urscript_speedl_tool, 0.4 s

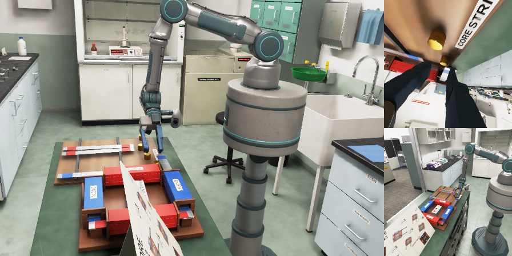R -96 543 1207, 22 58 -79, 96 -1 27, 37. Base. Camera 1492, 2 35 94, 100 -6 0

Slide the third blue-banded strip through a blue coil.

speedl(in_tool([0.010, 0.000, -0.004, 0.00, -0.02, 0.00]), a=5)
rq_move(149)
set_base([0.000, 0.000, 0.000])
